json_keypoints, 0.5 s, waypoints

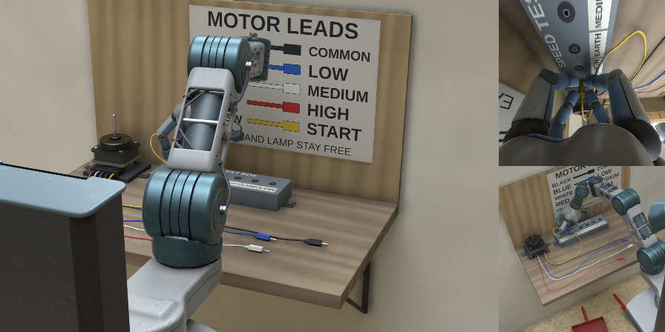R 671 252 73, 3 49 -87, -62 69 37, 24, tips 0 -21 157, 20 0 157, 0 21 157, -21 0 157. Camera -833 -554 719, 86 36 -37, 39 -92 0
{"arm": {"points": [666.7, 193.0, 176.9, 684.2, 237.0, 64.5, 657.3, 267.2, 80.5], "thumb": [0.0, -21.2, 157.0], "index": [20.2, 0.0, 156.5], "middle": [0.0, 21.4, 156.6], "ring": [-21.3, 0.0, 156.7]}}

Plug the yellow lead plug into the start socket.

{"arm": {"points": [672.9, 269.7, 192.1, 688.2, 248.8, 72.2, 657.5, 289.3, 72.0], "thumb": [0.0, -24.7, 157.7], "index": [24.2, 0.0, 156.8], "middle": [0.0, 25.2, 157.8], "ring": [-24.4, 0.0, 157.1]}}
